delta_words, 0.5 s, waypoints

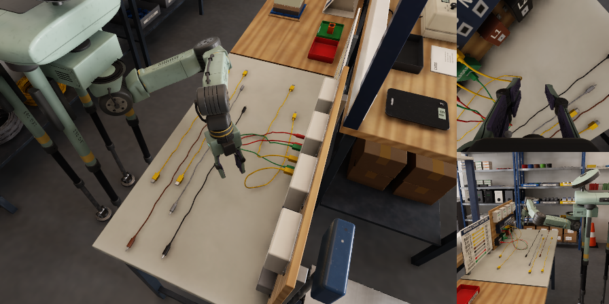R 7 690 470, 17 98 -13, -91 11 -40, 46. Base. Camera 1664, 0 79 61, 100 0 0

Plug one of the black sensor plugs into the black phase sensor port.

R left 144 down 46 near 129 cw 26 B500500500
